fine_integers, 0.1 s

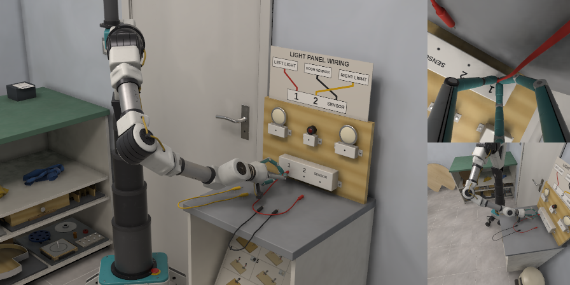R 577 -239 51, 72 61 -33, -64 77 0, 3, tips 0 -10 197, 6 4 197, -5 4 197. Base. Camera 102 -2185 927, 10 93 -35, 99 -11 0
57695,-23897,5085,-6630,18129,4677,256,0,-965,19708,555,394,19735,-488,442,19669,0,0,0

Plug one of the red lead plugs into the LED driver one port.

58158,-23252,5357,-6630,18125,4704,2521,0,1135,18908,-2045,-1206,18335,2005,-1158,18368,-3,12,-2
